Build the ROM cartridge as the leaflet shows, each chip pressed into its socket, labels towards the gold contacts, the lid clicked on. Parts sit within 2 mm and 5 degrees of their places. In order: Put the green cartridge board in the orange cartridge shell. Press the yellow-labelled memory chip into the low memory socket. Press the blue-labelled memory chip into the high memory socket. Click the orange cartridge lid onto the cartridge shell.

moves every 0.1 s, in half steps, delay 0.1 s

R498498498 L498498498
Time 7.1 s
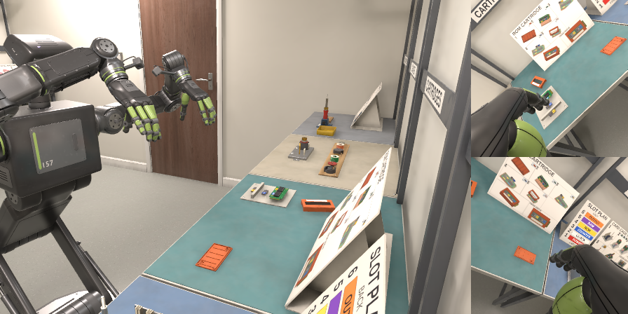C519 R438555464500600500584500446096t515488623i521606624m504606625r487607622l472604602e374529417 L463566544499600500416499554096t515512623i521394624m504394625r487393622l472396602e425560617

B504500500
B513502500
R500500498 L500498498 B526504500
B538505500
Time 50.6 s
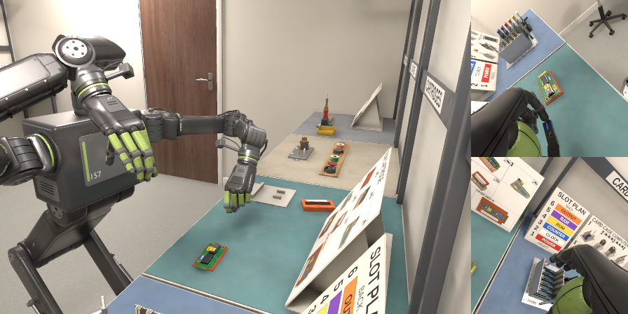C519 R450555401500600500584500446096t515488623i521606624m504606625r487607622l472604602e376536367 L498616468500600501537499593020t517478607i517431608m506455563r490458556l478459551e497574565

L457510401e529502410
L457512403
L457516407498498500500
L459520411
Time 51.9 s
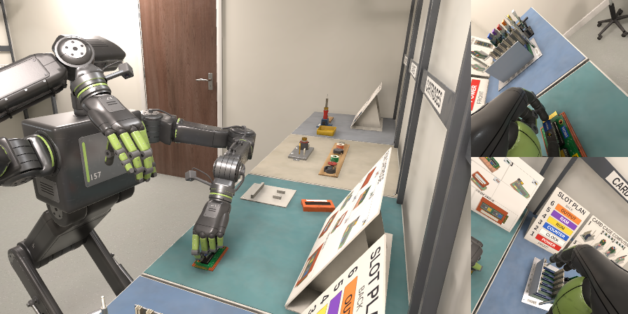C519 R449555401500600500584500446096t515488623i521606624m504606625r487607622l472604602e376536367 L482627432500600501537499593020t517478607i517431608m506455563r490458556l478459551e504580527

hold
L500498504
hold
hold
L500498502
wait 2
L498500502502498502500
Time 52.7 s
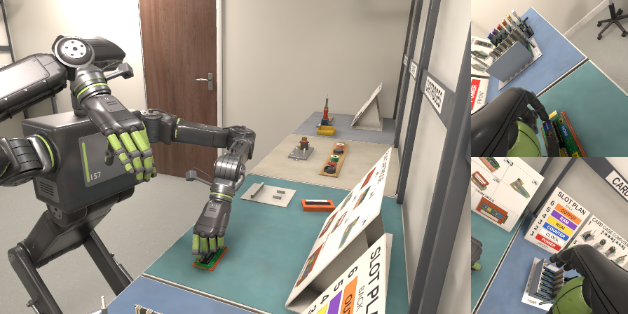C519 R449555401500600500584500446096t515488623i521606624m504606625r487607622l472604602e376536367 L482627432500600501537499593020t517478607i517431608m506455563r490458556l478459551e504580528

L498502500502496504500
L500502500504496504500
L500502500504496504500
L498502500504496504500
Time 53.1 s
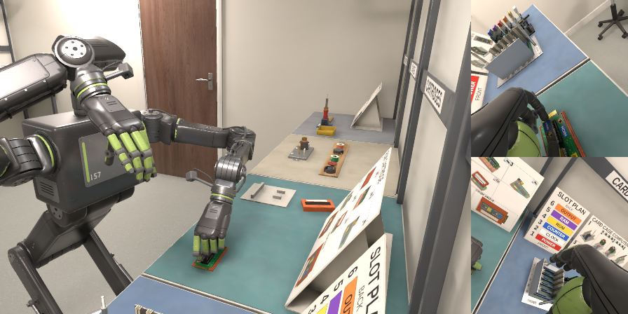C519 R449555401500600500584500446096t515488623i521606624m504606625r487607622l472604602e376536367 L482628432498600503534498594020t517478607i517431608m506455563r490458556l478459551e504580527

hold
L500500502502498502500
L500502502
L500504500
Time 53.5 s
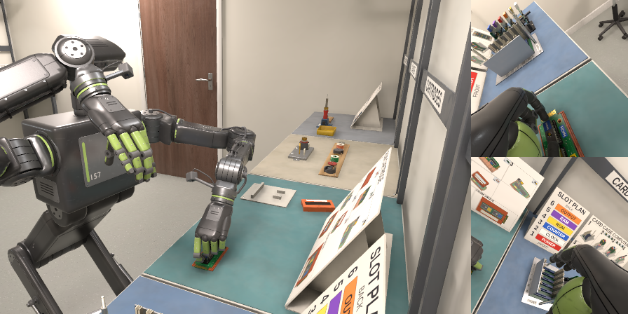C519 R449555401500600500584500446096t515488623i521606624m504606625r487607622l472604602e376536367 L482628432495600505532497595020t517478607i517431608m506455563r490458556l478459551e504580526

L500504498
L498502500
L498502502
Le500496498
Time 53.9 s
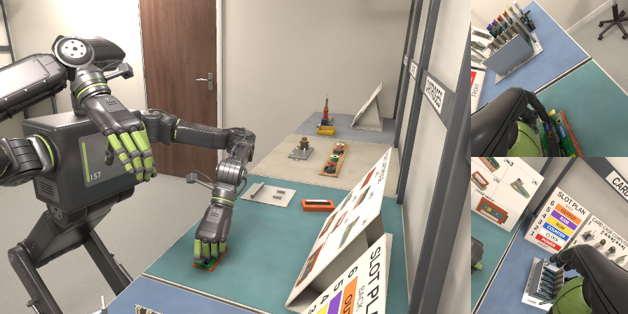C519 R449555401500600500584500446096t515488623i521606624m504606625r487607622l472604602e376536367 L482629431495600505532497595020t517478607i517431608m506455563r490458556l478459551e504581526

hold
hold
hold
Lt500497499i501504499
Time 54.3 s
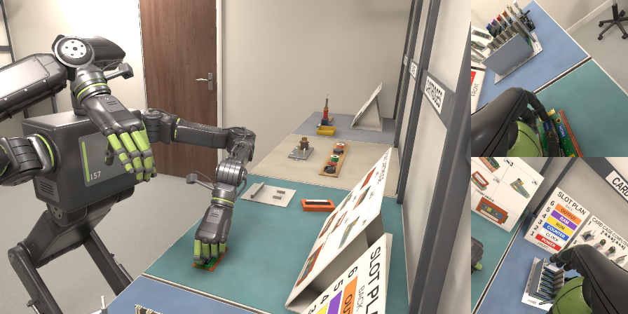C519 R449555401500600500584500446096t515488623i521606624m504606625r487607622l472604602e376536367 L482630431495600505532497595020t517478607i517431608m506455563r490458556l478459551e504580526

Lt500500501i500501500
Lt500502500i500498500
Lt499504500i499497500
Lt500502500i500495500m500500501
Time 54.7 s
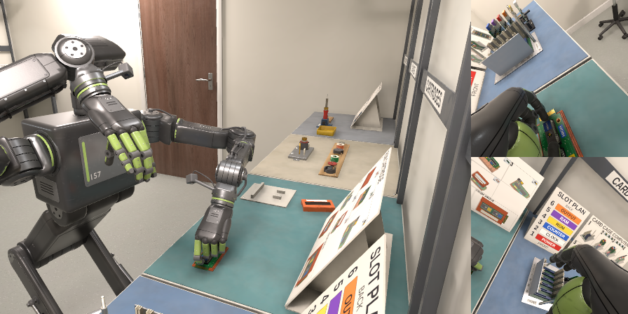C519 R449555400500600500584500446096t515488623i521606624m504606625r487607622l472604602e376536367 L482630431495600505532497595021t516479608i517430608m506455563r490458556l478459551e504580526

Lt500500499m500501505r500502503l501502503
L498496502i500499499m500500506r500502506l501502505
L500494502m500500506
L502492504498502498500m500500505
